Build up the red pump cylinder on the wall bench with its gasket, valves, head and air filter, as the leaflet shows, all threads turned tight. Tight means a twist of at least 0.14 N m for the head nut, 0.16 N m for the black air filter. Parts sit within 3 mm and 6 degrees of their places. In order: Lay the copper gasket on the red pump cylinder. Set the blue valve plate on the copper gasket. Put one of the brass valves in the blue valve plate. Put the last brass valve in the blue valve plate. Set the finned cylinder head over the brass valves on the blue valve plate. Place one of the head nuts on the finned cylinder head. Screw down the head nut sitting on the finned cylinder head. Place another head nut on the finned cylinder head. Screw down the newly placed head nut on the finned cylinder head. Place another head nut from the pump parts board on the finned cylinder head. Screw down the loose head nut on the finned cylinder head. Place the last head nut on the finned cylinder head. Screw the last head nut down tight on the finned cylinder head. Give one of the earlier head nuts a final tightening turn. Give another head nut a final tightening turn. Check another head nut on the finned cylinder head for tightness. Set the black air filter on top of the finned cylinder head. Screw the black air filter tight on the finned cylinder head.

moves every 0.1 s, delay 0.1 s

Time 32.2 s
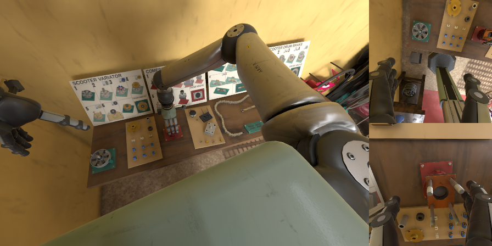C557 R479658353501600499529499404126t500427646i523574647m500571647r477575646e540544344 L408578292500600501592499538126t500576645i523426647m500426647r477426647e377493223 E477557

R501498499t500502500i500499500m500499500r500498501
R501489499500501500500t500509500i500495500m500495500r500494501e498491499
R502477500500504500500t500511500i500492500m500492500r500491500
R504467500500508500500t500510500i500490500m500490500r500489500
R508463502500513500500t500508499i500490499m500490499r500490499
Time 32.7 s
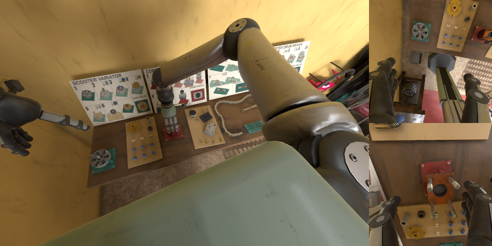C557 R479653353501600499526499403117t500433646i523569647m500568647r477569647e541540344 L408578292500600501592499538126t500576645i523426647m500426647r477426647e377493223 E477557

R516467505500518500500t500507499i500490499m500490499r500490499
R524475509500521500500i500490500m500490500r500490500
R532487513500522500500t500505500i500495500m500495500r500495500
R540498517499523500500t500506500i500495500m500496500r500495500
R548507519499523500500t500499501m500497500r500497500e537507499
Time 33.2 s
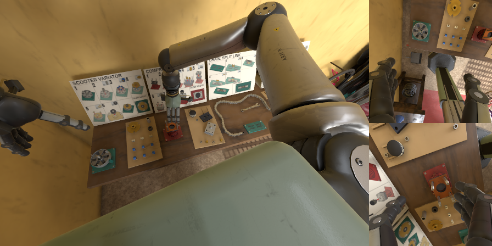C557 R491639359500600499489499401093t500443645i523554647m500553647r477554647e558534344 L408578292500600501592499538126t500576645i523426647m500426647r477426647e377493223 E477557

R552512521500523500500t500497500i500499500m500499500r500499500e538507497
R555515522500523500500t500500499i500499500m500499500r500499500
R555518523500523500500t500505499
R552521521500523500500t500508500i500495500m500496500r500496500
R546522519500522500500t500502500i500499500m500499500r500499500
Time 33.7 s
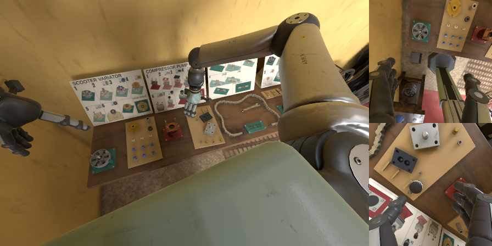C557 R516646369500600498451498413090t500444645i523552646m500551646r477551646e575539341 L408578292500600501592499538126t500576645i523426647m500426647r477426647e377493223 E477557

R539524516500522499500t500501500
R532526513500523499500m500502500r500502500e509514498
R523528509501520500500
R516528506501516500500m500501500r500501500
R510528503500511500500
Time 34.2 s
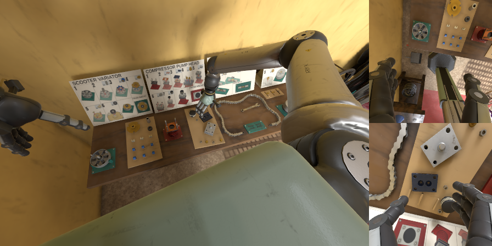C557 R535660378499600498420498440086t500447645i523550646m500551647r477551647e584547339 L408578292500600501592500538126t500576645i523426647m500426647r477426647e377493223 E477557

R504524501500506500500
R501513499
R500504499
hold
hold
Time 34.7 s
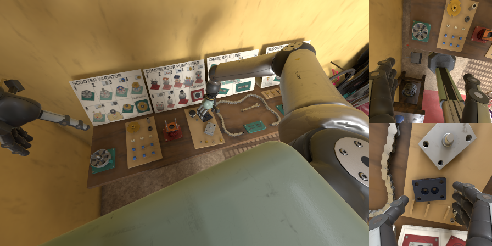C557 R538670379499600498414498449086t500447645i523550646m500551647r477551647e583553339 L408578292500600501592500538126t500576645i523426647m500426647r477426647e377493223 E477557

hold
hold
hold
R499498499
hold
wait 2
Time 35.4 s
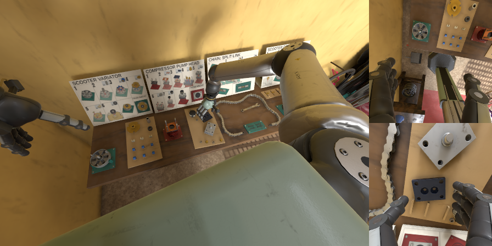C557 R538670379499600498414498449086t500447645i523550646m500551646r477551647e583553339 L408578292500600501592500538126t500576645i523426647m500426647r477426647e377493223 E477557

R500506499
R500513500
R500516500
R500515499
R501512499
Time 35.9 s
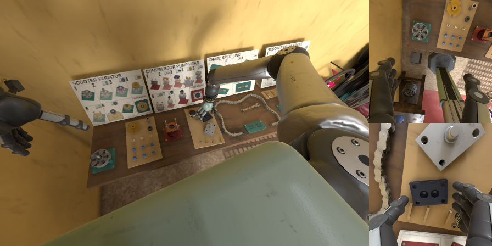C557 R538675379499600498414498449086t500447645i523550646m500551647r477551647e581556340 L408578292500600501592500538126t500576645i523426647m500426647r477426647e377493223 E477557

R501508498
R500504499
hold
hold
Rt500503500i500498500m500498500r500498500
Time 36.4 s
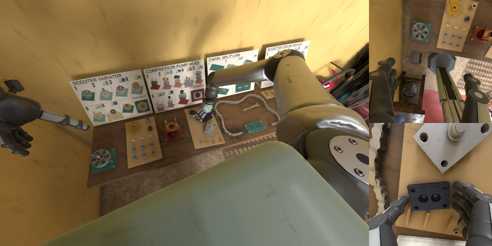C557 R538679380499600498414498449086t500447645i523550646m500551647r477551646e580559340 L408578292500600501592500538126t500576645i523426647m500426647r477426647e377493224 E477557

Rt500506500i500495500m500495500r500495500
hold
Ri500495500m500495500r500494500
Ri500495500m500495500r500494500
Ri500495500m500495500r500494500
Rt500504500i500499500m500495500r500494500
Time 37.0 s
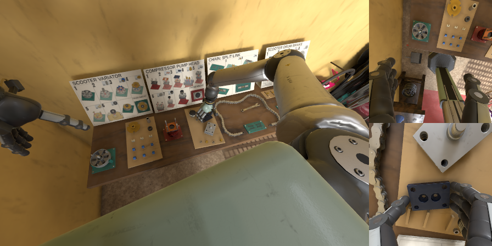C557 R538678380499600498414498449077t500450645i523544646m500545646r477545646e580559340 L408578292500600501592500538126t500576645i523426647m500426647r477426647e377493224 E477557

Rt500505500m500495500r500494500
Rt500500501m500495500r500499500
Rt500506500i500497500m500498500r500498500
Rt500512500i500494500m500495500r500495500
Rt500517499i500492500m500493500r500492500
Rm500492500
Rt500516499i500491500m500491500r500491500
Rt500516499
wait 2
R501493498
R501484498
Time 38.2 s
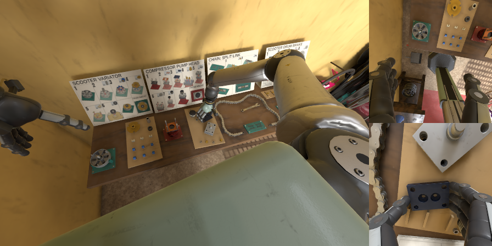C557 R538678379499600498414498449073t500452645i523543647m500543647r477543646e580559340 L408578292500600501592500538126t500576645i523426647m500426647r477426647e377493223 E477557

R498470499501501500500e505481500
R496461497500502500500
R491459494500503500500
R486462491500504500500
R478466487500504500500
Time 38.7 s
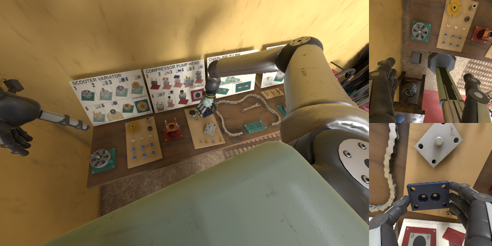C557 R535662378499600499412498452073t500452645i523543647m500543647r477543647e584550339 L408578292500600501592500538126t500576645i523426647m500426647r477426647e377493223 E477557

R471470484500504500500
R463473479500505500500
R456475475499505500500e474489508
R449477472499505500500
R445480470500504500500
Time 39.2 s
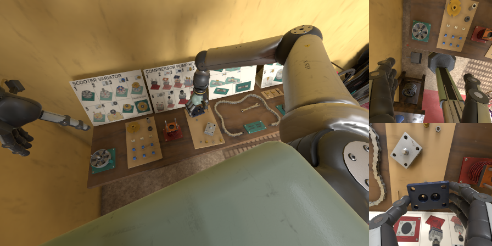C557 R516648368499600498408498460073t500452645i523543647m500543647r477543647e579544340 L408579292500600501592500538126t500576645i523426647m500426647r477426647e377494223 E477557

R445484468500504500500
R448485471500505500500e456494506
R453487474500505500500e458493504
R462489478500504500500e463489501
R470492482500504501500e468490499
